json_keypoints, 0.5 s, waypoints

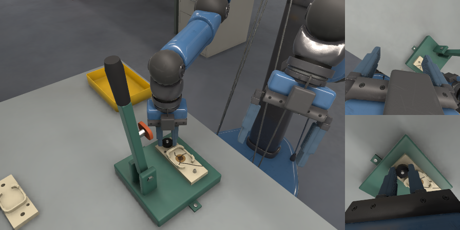R 610 -5 65, 0 0 -100, -75 66 0, 27. L 604 254 240, 44 4 -90, 38 -91 15, 94. Base. Camera 951 354 590, -53 -53 -66, -71 71 1
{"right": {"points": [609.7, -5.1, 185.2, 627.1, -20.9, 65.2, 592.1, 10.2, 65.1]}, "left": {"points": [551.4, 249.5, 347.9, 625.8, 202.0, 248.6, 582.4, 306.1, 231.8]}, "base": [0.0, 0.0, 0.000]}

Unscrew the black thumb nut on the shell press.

{"right": {"points": [610.1, -5.1, 184.9, 619.5, -2.4, 64.9, 600.4, -8.3, 64.9]}, "left": {"points": [551.6, 249.5, 347.8, 625.9, 201.9, 248.5, 582.6, 306.0, 231.7]}}
